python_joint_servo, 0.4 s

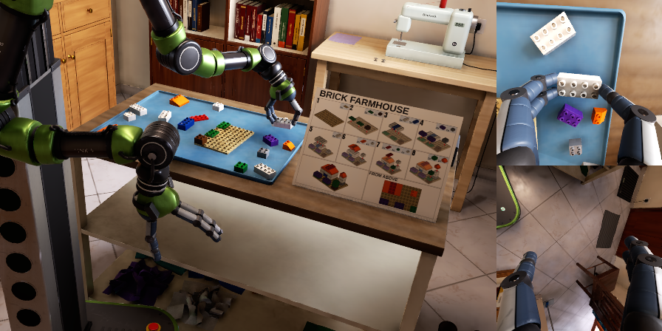R joints 1 -33 129 0 -105 0, 307 -226 122, 52 -2 -86, 86 -3 52, 126, tips 0 -75 146, 12 74 147, -12 74 147. L joints 46 20 64 43 -65 95, 526 584 65, 14 13 -98, 91 -41 8, 57, tips 0 36 144, 12 -38 147, -12 -38 146. Torso joints 724. Base. Camera 440 -1108 817, -1 87 -49, 100 5 7
right.servo_j([0.024, -0.577, 2.254, 0.000, -1.831, 0.008])
right.gripper.move(0.126)
right.move_thumb(0.000, -0.075, 0.146)
right.move_index(0.012, 0.074, 0.147)
right.move_middle(-0.012, 0.074, 0.147)
left.servo_j([0.805, 0.357, 1.123, 0.744, -1.133, 1.651])
left.gripper.move(0.057)
left.move_thumb(0.000, 0.036, 0.144)
left.move_index(0.012, -0.038, 0.147)
left.move_middle(-0.012, -0.038, 0.146)
torso.move(0.724)
base.move(0.000, 0.000, 0.000)

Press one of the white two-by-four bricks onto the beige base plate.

right.servo_j([0.025, -0.576, 2.253, 0.000, -1.832, 0.007])
left.servo_j([0.853, 0.333, 1.189, 0.644, -1.572, 0.932])
left.gripper.move(0.042)
left.move_thumb(0.000, 0.006, 0.135)
left.move_index(0.012, -0.011, 0.140)
left.move_middle(-0.012, -0.011, 0.140)
